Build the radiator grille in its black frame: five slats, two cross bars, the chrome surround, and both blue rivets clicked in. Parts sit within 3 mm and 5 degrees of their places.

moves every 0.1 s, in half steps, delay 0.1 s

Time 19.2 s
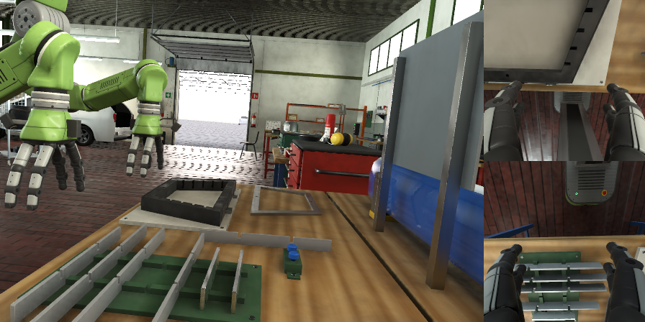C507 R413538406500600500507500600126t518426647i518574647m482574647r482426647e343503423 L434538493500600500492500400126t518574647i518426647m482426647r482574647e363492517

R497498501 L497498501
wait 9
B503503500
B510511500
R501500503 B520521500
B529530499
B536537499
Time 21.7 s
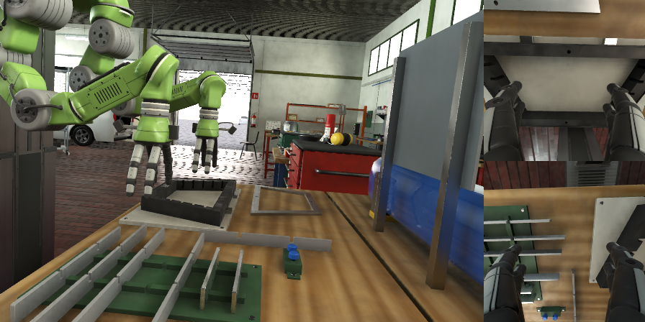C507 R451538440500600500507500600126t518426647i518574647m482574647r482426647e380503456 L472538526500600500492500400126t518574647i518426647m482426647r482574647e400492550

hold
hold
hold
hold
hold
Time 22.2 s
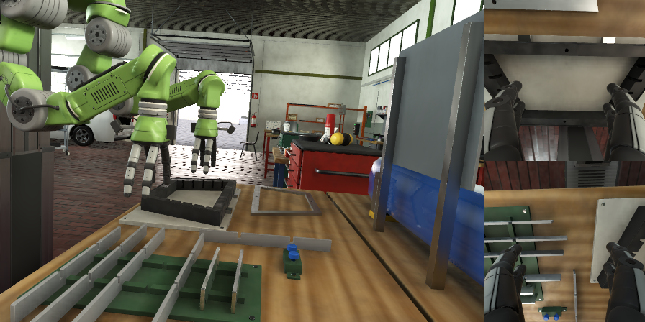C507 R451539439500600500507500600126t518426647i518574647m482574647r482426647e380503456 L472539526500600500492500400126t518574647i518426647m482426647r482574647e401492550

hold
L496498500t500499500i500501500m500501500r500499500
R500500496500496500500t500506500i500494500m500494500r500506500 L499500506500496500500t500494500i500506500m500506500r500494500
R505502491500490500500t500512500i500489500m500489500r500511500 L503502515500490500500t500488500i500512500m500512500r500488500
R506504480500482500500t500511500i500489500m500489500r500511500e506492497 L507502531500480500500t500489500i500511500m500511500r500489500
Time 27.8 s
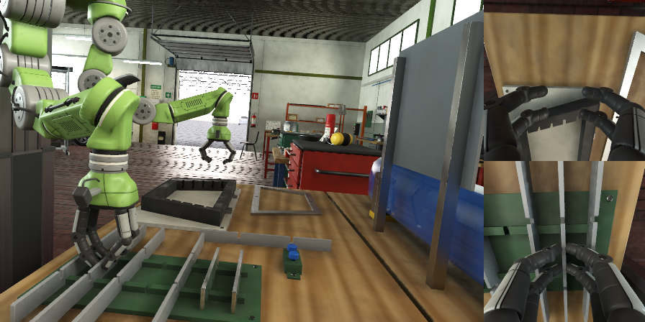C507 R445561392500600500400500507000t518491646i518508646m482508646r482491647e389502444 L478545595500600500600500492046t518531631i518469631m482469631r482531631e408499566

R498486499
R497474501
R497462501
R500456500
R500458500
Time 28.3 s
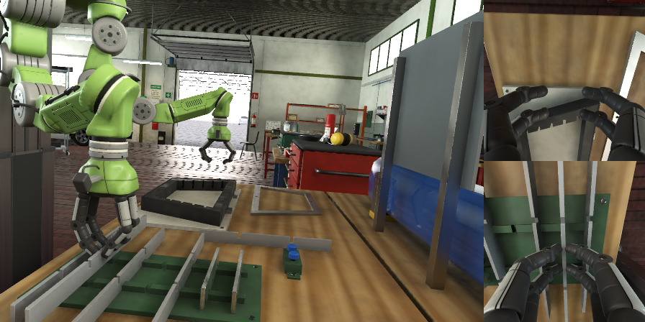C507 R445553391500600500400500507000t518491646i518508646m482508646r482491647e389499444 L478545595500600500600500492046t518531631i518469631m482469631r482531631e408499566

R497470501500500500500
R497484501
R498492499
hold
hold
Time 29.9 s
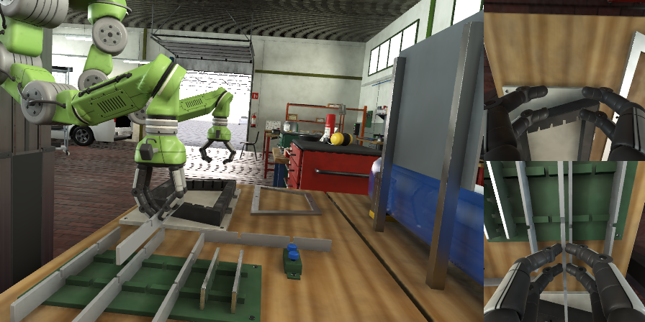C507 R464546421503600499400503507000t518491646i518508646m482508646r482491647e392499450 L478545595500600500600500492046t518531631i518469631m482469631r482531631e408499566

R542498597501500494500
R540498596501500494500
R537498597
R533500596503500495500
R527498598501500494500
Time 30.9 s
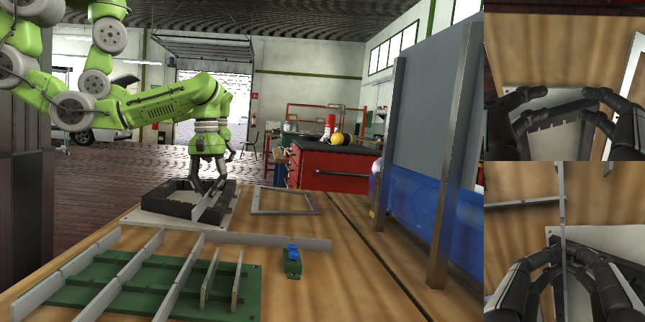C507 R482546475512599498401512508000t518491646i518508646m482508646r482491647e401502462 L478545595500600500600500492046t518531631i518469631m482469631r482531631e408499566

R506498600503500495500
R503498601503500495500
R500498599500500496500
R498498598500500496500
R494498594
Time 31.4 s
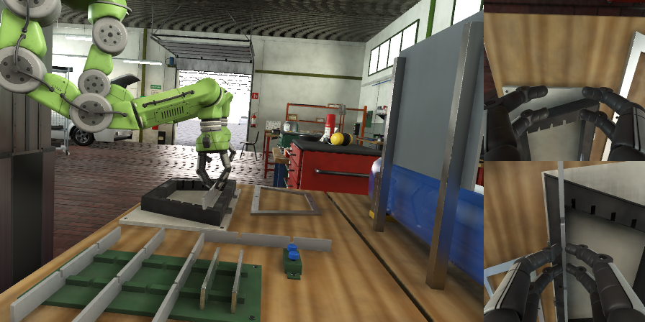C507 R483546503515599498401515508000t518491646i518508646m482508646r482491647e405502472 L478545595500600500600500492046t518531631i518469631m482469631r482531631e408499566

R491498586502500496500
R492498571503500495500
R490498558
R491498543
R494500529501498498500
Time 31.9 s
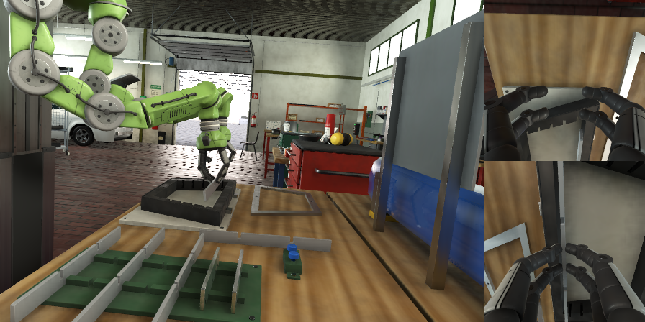C507 R482546522518598498402518508000t518491646i518508646m482508646r482491647e408501480 L478545595500600500600500492046t518531631i518469631m482469631r482531631e408499566

R494510515
R496512507501500498500
R497510501
R498508499
hold
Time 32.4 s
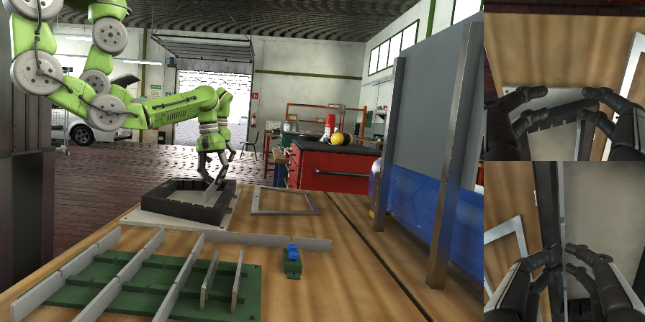C507 R481549524518598498402518508000t518491646i518508646m482508646r482491647e408502481 L478545595500600500600500492046t518531631i518469631m482469631r482531631e408499566

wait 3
R497498496
hold
R497498496
R497498496
Ri500482491m500482491r500521489
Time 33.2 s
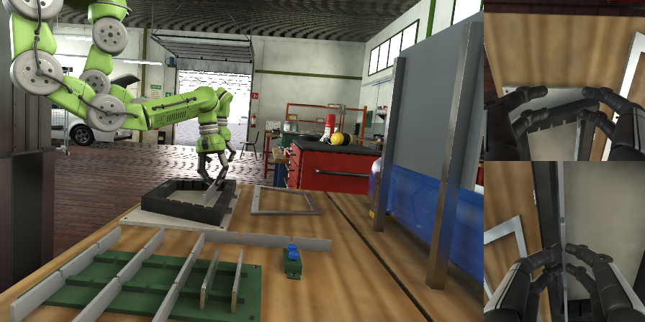C507 R481550524518598498402518508000t518491646i518508646m482508646r482491647e407502481 L478545595500600500600500492046t518531631i518469631m482469631r482531631e408499566

hold
hold
R496504498
R497508496
R497508496
R498506499
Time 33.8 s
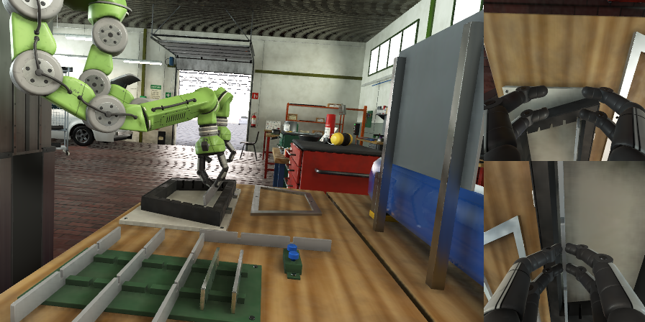C507 R481551524518598498402519508000t518491646i518508646m482508646r482492647e407502480 L478545595500600500600500492046t518531631i518469631m482469631r482531631e408499566

R497504501
R496504503
R496504500
R495500497502500501500
R495498497503500504500
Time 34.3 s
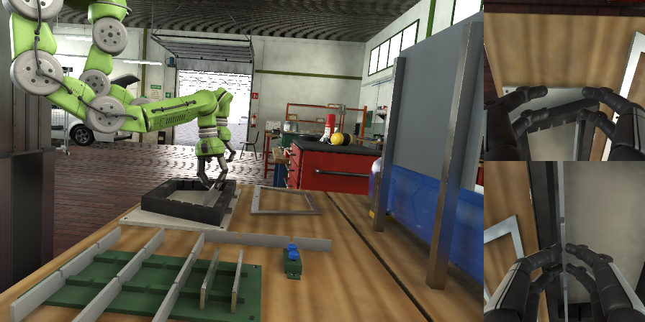C507 R481552524518598499402518508000t518491646i518508646m482508646r482492647e407503480 L478545595500600500600500492046t518531631i518469631m482469631r482531631e408499566

R497498496502500510500
R502500496501500516500
R505502498500500521500
R505506498502500522500
R505508498501500519500
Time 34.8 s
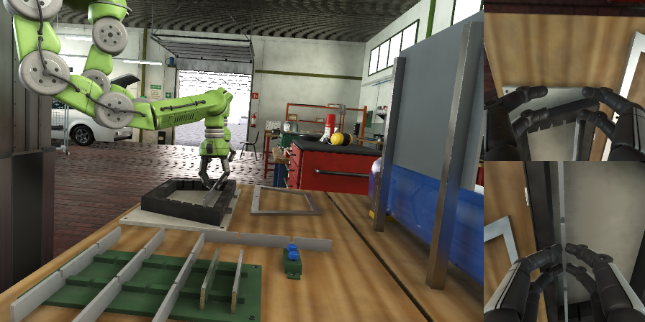C507 R481553524503600500400503508000t518491646i518508646m482508646r482492647e414499483 L478545595500600500600500492046t518531631i518469631m482469631r482531631e408499566

R504512497502500510500
R499516497
R496514498
R496508498
R498504499
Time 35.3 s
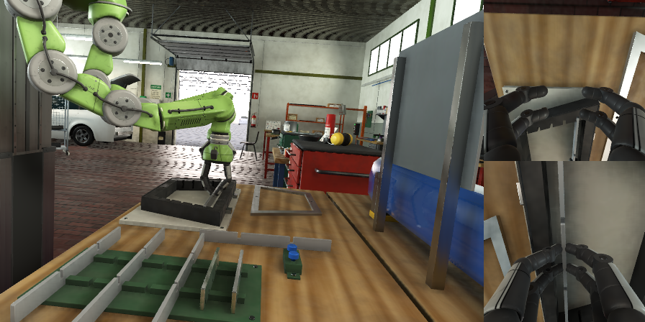C507 R482557524499600500400499508000t518491646i518508646m482508646r482492646e417498483 L478545595500600500600500492046t518531631i518469631m482469631r482531631e408499566

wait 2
R498500499t500507497i500490496m500490496r500510496
Rt500499500i500499500m500499500r500500501
R498498499i500501500m500501500r500499500
Rt500498500i500501500m500501500r500498500
R499492497i500502499m500502499r500498499
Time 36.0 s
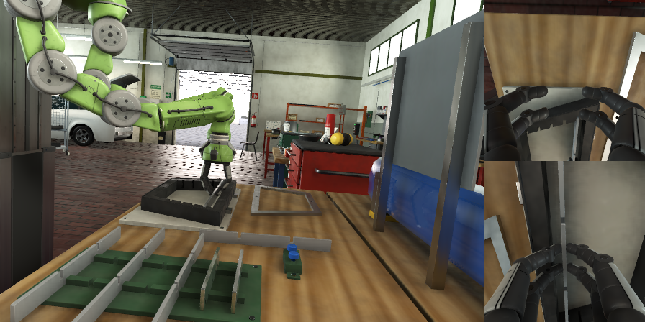C507 R482557524499600500400499508004t518490647i518510647m482510647r482491647e417498483 L478545595500600500600500492046t518531631i518469631m482469631r482531631e408499566

R497484496t500498500r500496500
R497470496t500492500i500509500m500509500r500490500
R495460488t500490500i500511500m500511500r500489500
R492466464
R486480436t500496500
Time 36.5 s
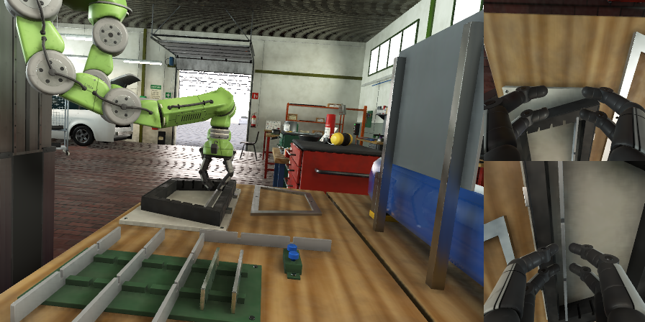C507 R482550522499600501400499508022t518481646i518519647m482519647r482481646e416497481 L478545595500600500600500492046t518531631i518469631m482469631r482531631e408499566

R484492410
R483498396
R481500390
R481500390
R479500390
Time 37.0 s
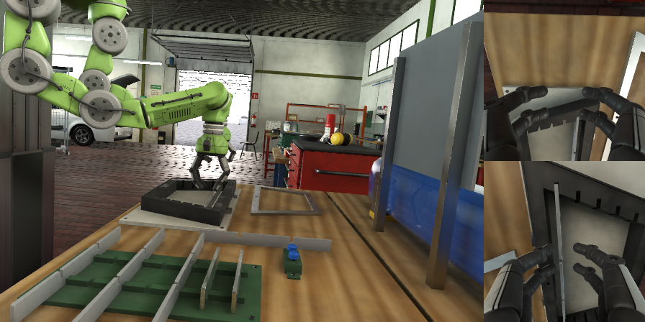C507 R477549497499600501400499508027t518478647i518522647m482522647r482478646e406501468 L478545595500600500600500492046t518531631i518469631m482469631r482531631e408499566

R478500391
R478500391
R479500390
R479500390
R479502390
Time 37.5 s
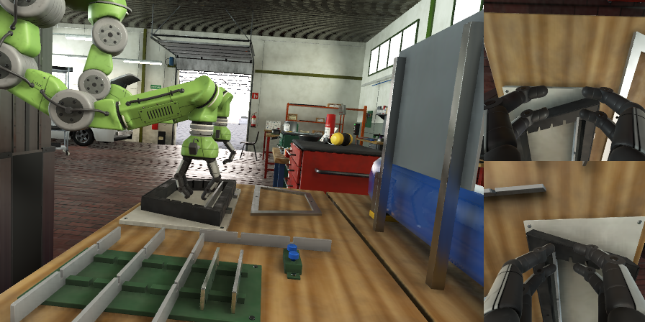C507 R472549468499600501400499508027t518478647i518522647m482522647r482478646e397501459 L478545595500600500600500492046t518531631i518469631m482469631r482531631e408499566

R479500390498500499500
R477500389
R476500390
R476500390
R476500390
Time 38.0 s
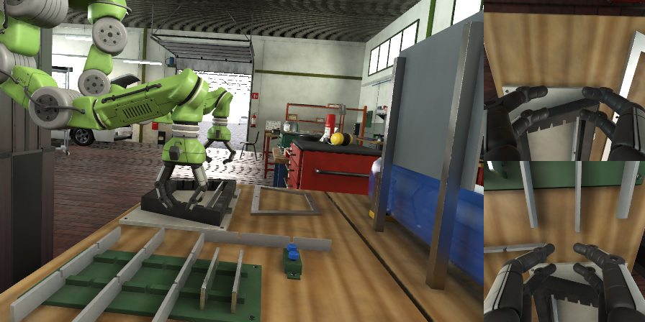C507 R467548439500600501400500508027t518478647i518522647m482522647r482478646e392501453 L478545595500600500600500492046t518531631i518469631m482469631r482531631e408499566

R476500390
R477500393
R476500395
R478500400e510488472
R480500408496500498500e511488470
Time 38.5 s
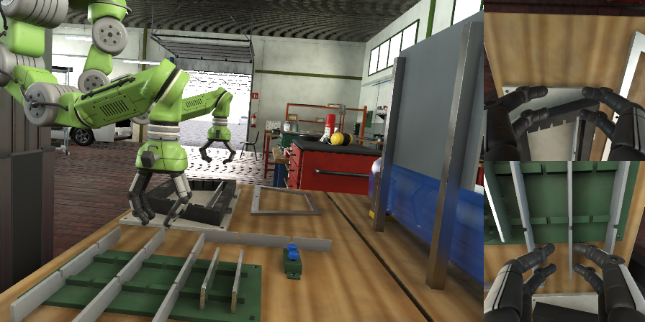C507 R461549410500600501400499508027t518478647i518522647m482522647r482478646e395498445 L478545595500600500600500492046t518531631i518469631m482469631r482531631e408499566

R482498423
R483500437
R488506453
R492514469
R494524481
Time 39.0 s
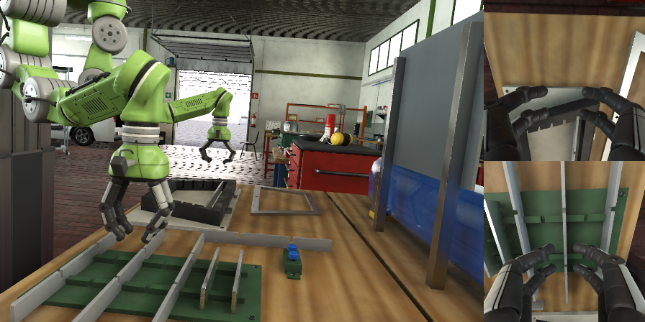C507 R457550392500600501400500508027t518478647i518522647m482522647r482478646e397497439 L478545595500600500600500492046t518531631i518469631m482469631r482531631e408499566

R496530491
R497524496
R498512499
R497504501
hold
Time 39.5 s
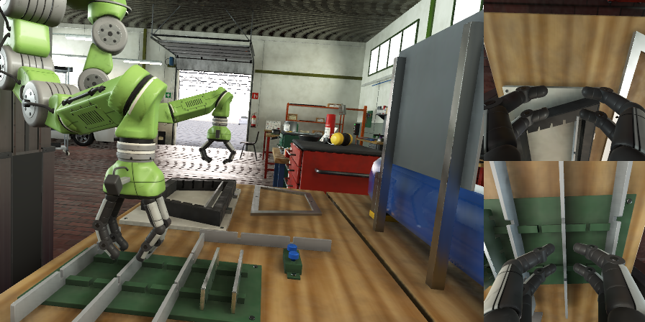C507 R456556390500600500400500508027t518478647i518522647m482522647r482478646e397499439 L478545595500600500600500492046t518531631i518469631m482469631r482531631e408499566

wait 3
R499500502
hold
R499498502
hold
hold
R497502501t500503500i500497500m500497500r500502500
R497508501t500505500i500495500m500495500r500505500
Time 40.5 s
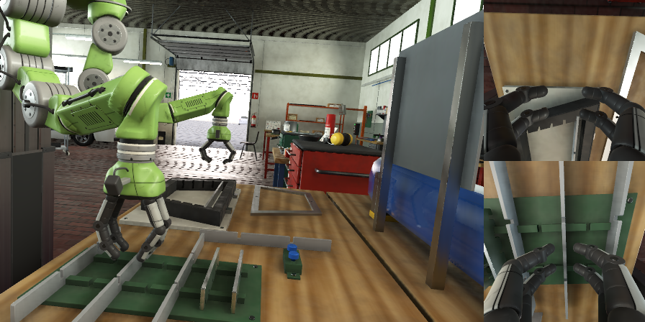C507 R457556390500600500400500508027t518478647i518522647m482522647r482478646e397500439 L478545595500600500600500492046t518531631i518469631m482469631r482531631e408499566

R499518502t500505500
R499524502t500505500i500495500m500495500r500505500
R497518501t500505500i500495500m500495500r500505500
R497510501t500505500i500495500m500495500r500505500
R497504501t500505500i500495500m500495500r500505500
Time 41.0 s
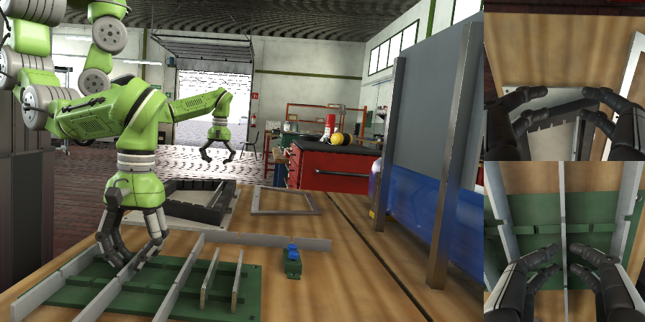C507 R457561391500600500400500508012t518486647i518514647m482515647r482485647e396501439 L478545595500600500600500492046t518531631i518469631m482469631r482531631e408499566

Rt500505500i500495500m500495500r500505500
Rt500505500i500495500m500495500r500505500
Rt500501500i500495500m500495500r500505500
Ri500500499m500500499r500505500
Rt500506498i500492497m500492497r500507497
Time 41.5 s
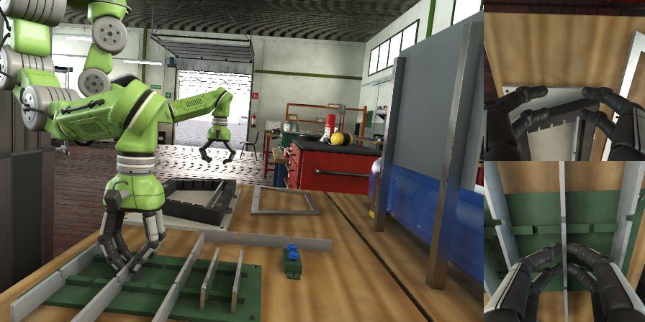C507 R457561391500600500400500508003t518490647i518510647m482510647r482491647e396501439 L478545595500600500600500492046t518531631i518469631m482469631r482531631e408499566

R499496502t500512495i500485493m500485493r500514493
R499488502t500515492i500479489m500479489r500519489
R498474499t500514493
R497462501m500480490
R497456501i500480490
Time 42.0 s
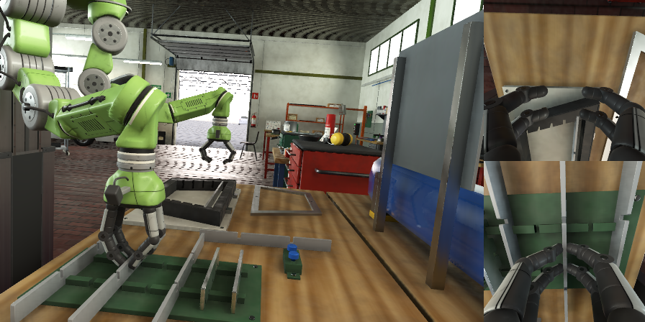C507 R457557391500600500400500508000t518493646i518509646m482509646r482492646e396500440 L478545595500600500600500492046t518531631i518469631m482469631r482531631e408499566

R497458501
R498470499
R500484500
R500492500
hold
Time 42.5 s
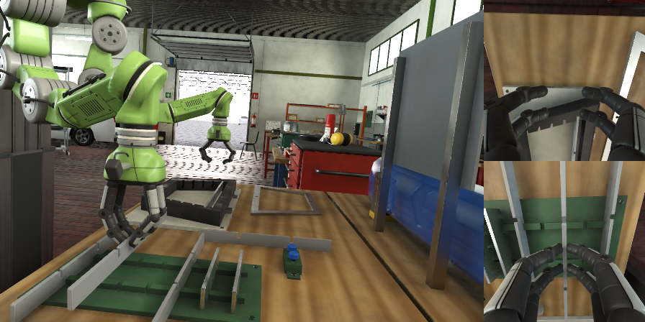C507 R457550391500600500400500508000t518493646i518509646m482509646r482492646e397497439 L478545595500600500600500492046t518531631i518469631m482469631r482531631e408499566

R497498501
hold
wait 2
R499492502
R501484507
R511482531
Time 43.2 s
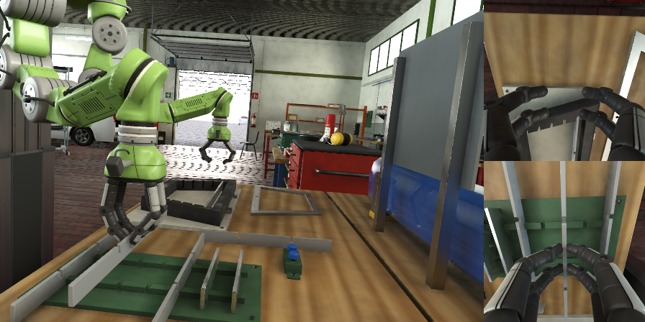C507 R457548391500600500400500508000t518493646i518509646m482509646r482492646e397497439 L478545595500600500600500492046t518531631i518469631m482469631r482531631e408499566

R521484559501498498500
R529490583499498497500
R531496600500500496500
R532498607500500496500
R532500607500500496500
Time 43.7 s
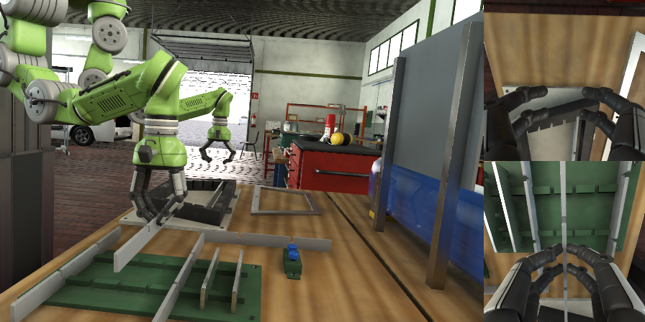C507 R465546414503600499400503507000t518493646i518509646m482509646r482492646e395498447 L478545595500600500600500492046t518531631i518469631m482469631r482531631e408499566

R528500605500500496500
R525498606503500495500
R523498607503500495500
R520500608503500495500
R516500608500500496500
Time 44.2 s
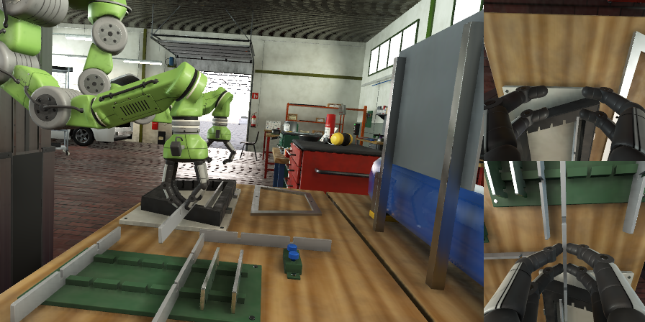C507 R472546443507600499400507507000t518493646i518509646m482509646r482492646e393501455 L478545595500600500600500492046t518531631i518469631m482469631r482531631e408499566

R514498607500500496500
R511498608503500495500
R509498607503500495500
R507500607500500496500
R503498606500498496500
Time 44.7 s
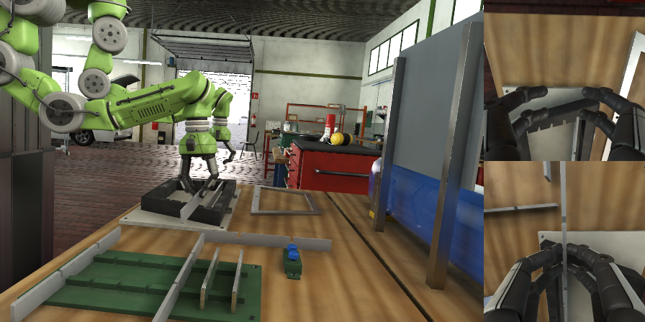C507 R476546473511599497401511507000t518493646i518509646m482509646r482492646e395503461 L478545595500600500600500492046t518531631i518469631m482469631r482531631e408499566

R500498606503498495500
R498498607503500495500
R496498606
R492498605502500496500
R491498599501500494500
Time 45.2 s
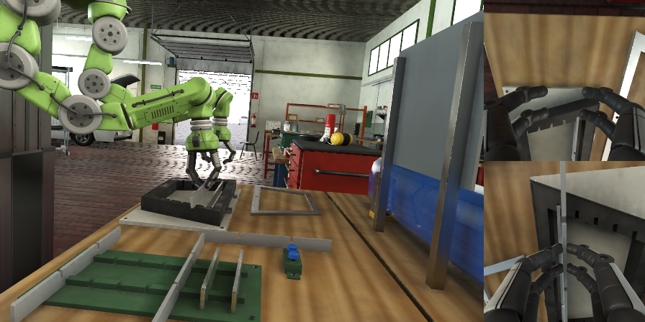C507 R476546502515599498401515507000t518493646i518509646m482509646r482492646e400504470 L478545595500600500600500492046t518531631i518469631m482469631r482531631e408499566

R488498591
R489498578502498496500
R490498562502498496500
R492500545
R494502533
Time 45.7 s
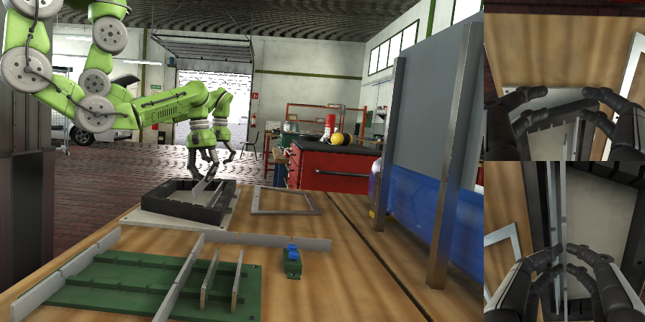C507 R474546522518598497402518506000t518493646i518509646m482509646r482492646e402503478 L478545595500600500600500492046t518531631i518469631m482469631r482531631e408499566

R494510520
R496514507501500498500
R497512501
R496506498
R496502498
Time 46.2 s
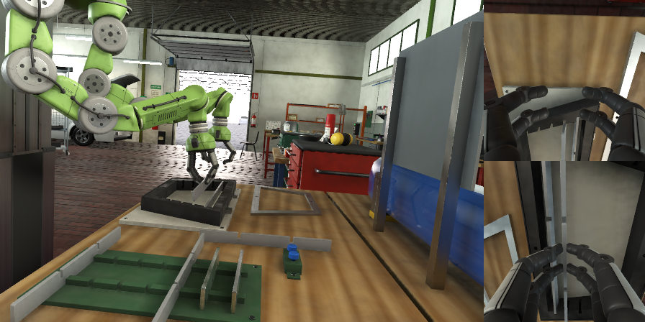C507 R473549525518598498402518506000t518493646i518509646m482509646r482492646e402504479 L478545595500600500600500492046t518531631i518469631m482469631r482531631e408499566

hold
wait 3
R497500496
hold
R497498496
hold
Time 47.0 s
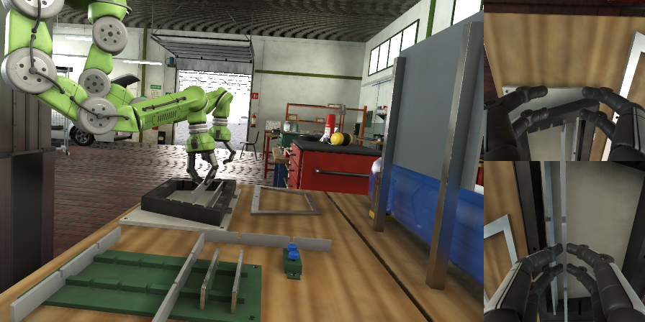C507 R473550525518598498402518506000t518493646i518509646m482509646r482492646e402504479 L478545595500600500600500492046t518531631i518469631m482469631r482531631e408499566

Rm500481491
hold
R498502499
R499506497
R497510496
R496508498
R497504501
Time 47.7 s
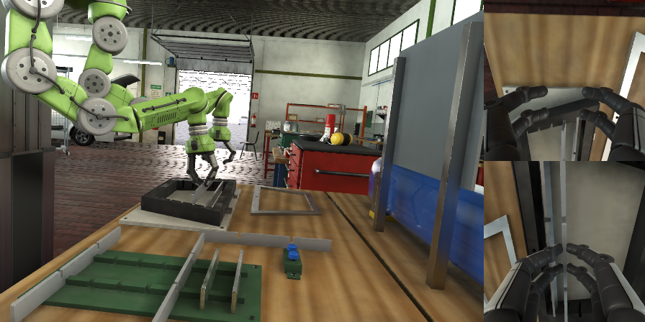C507 R473552525518598498402518506000t518493646i518509646m482509646r482492646e402505479 L478545595500600500600500492046t518531631i518469631m482469631r482531631e408499566

R499502502
R497502501503500499500
R494500499
R495500497501500503500
R497500496501500507500
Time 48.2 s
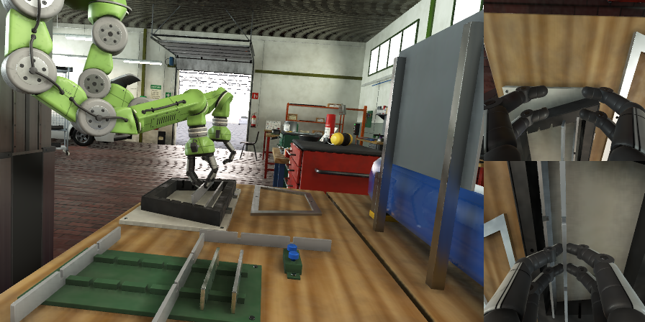C507 R472552525518598498402518506000t518493646i518509646m482509646r482492646e402505479 L478545595500600500600500492046t518531631i518469631m482469631r482531631e408499566

R499502497502500513500
R504502497501500519500
R505504498502500522500
R505506498503500520500
R504510497501500514500
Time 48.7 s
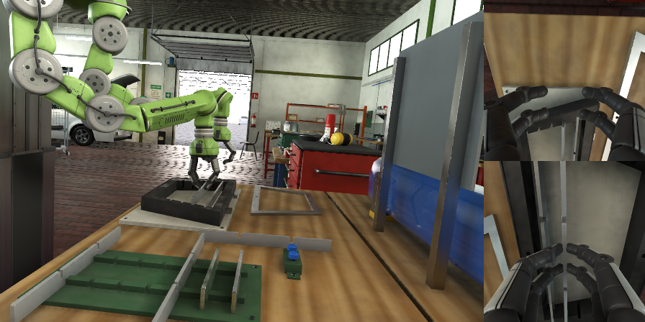C507 R473554525503600500400503506000t518493646i518509646m482509646r482492646e409501481 L478545595500600500600500492046t518531631i518469631m482469631r482531631e408499566

R501514498
R499516497
R497514496
R496508498
R498504499
